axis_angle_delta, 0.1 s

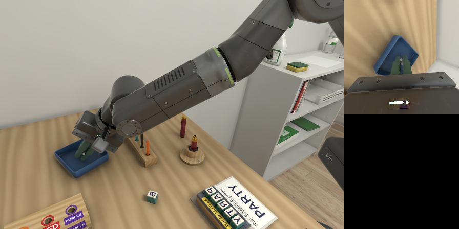R 868 37 30, 60 2 -80, 78 20 59, 6. Camera 615 427 414, 5 -85 -52, -99 -9 6

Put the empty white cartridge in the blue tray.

position: 0.0 0.0 -0.1; rotation: -0.01 -0.89 0.46 0.1; gripper: 1.9
